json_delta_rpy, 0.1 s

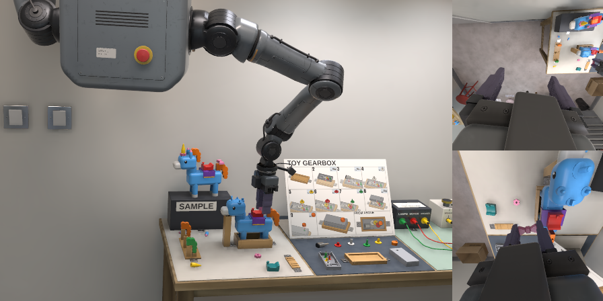R 285 -414 162, 0 1 -100, 91 41 0, 37. L 320 108 591, 0 0 -100, 0 -100 0, 94. Base. Camera -1589 -297 838, 97 1 -25, 3 -100 6

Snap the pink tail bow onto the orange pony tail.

{"right": {"position": {"x": 18.5, "y": -7.9, "z": 2.3}, "rotation": {"roll": -0.3, "pitch": 0.0, "yaw": -2.4}, "grip": 0.28}}
